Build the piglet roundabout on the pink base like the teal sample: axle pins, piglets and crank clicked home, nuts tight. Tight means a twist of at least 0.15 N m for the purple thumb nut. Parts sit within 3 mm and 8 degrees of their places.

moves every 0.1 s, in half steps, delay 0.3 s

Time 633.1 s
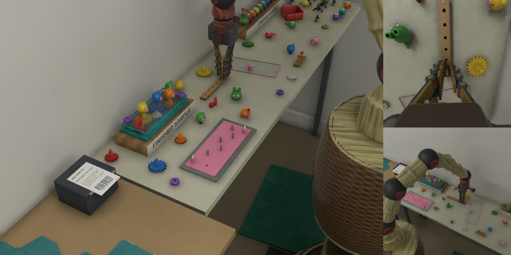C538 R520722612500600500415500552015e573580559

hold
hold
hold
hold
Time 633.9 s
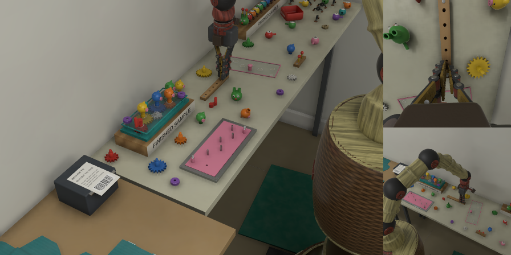C538 R520722612500600500415500553005e573580559

hold
R502490503
R502478499
R499472481
R496476457
R491480425
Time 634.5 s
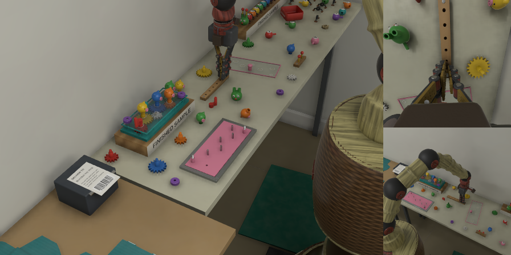C538 R520720612500600500415500553005e574579558

R486480403
R485482387
R484486386
R485488387
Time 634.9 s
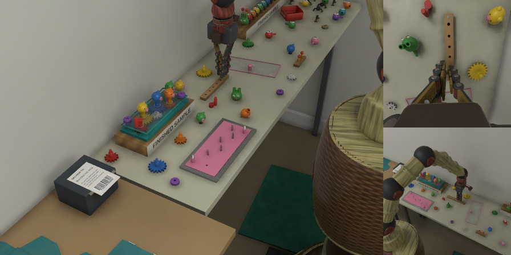C538 R518715601500600501415499553004e574571549

R485490387
R484490386
R484490386
R484492386
